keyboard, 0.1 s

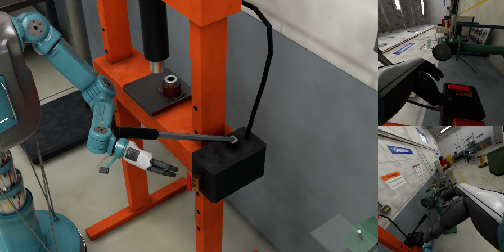R -540 671 1001, 87 36 35, 37 -1 -93, 96, tips 15 -12 123, 21 106 124, 4 106 125. L -98 1135 1104, 77 61 19, -53 43 73, 55, tips 15 -11 125, 21 -80 125, 4 -82 126. Camera 2135, -2 66 75, 100 3 0

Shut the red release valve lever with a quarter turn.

L> thumb 0 1 -1 index 0 -3 0 middle 0 -1 0
